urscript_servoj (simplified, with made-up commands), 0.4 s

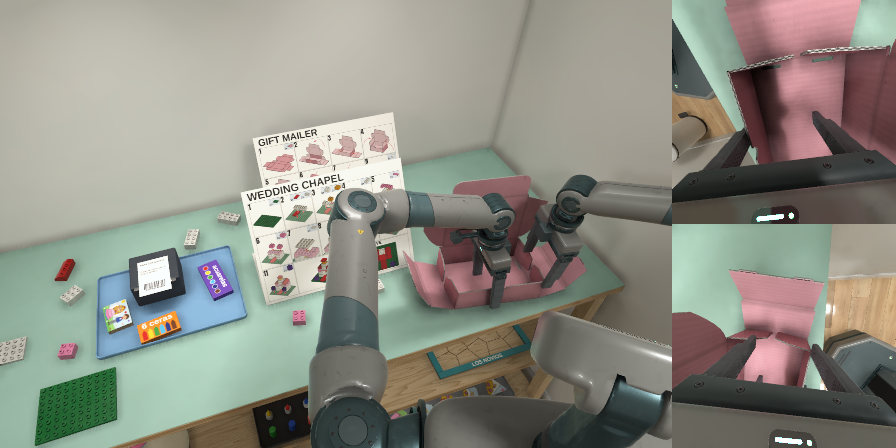R joints 109 29 -122 93 104 -64 -49, 671 -178 74, 9 3 -100, -96 -27 -9, 102. L joints 93 10 -104 82 99 -70 -3, 629 -56 19, -2 -13 -99, 96 28 -6, 104. Torso joints 602. Base. Camera -167 222 987, 71 10 -70, 13 -99 -1
right: servoj([1.9092, 0.5139, -2.1271, 1.6154, 1.8081, -1.1160, -0.8621])
right: rq_move(52)
left: servoj([1.6199, 0.1671, -1.8175, 1.4276, 1.7203, -1.2247, -0.0534])
left: rq_move(48)
set_torso([0.602])
set_base([0.000, 0.000, 0.0000])

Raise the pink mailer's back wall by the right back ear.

right: servoj([1.8840, 0.5121, -2.1329, 1.6072, 1.7943, -1.1062, -0.8628])
right: rq_move(54)
left: servoj([1.5963, 0.1639, -1.8123, 1.3925, 1.7471, -1.2322, -0.0923])
set_torso([0.601])
set_base([0.000, 0.000, 0.0003])
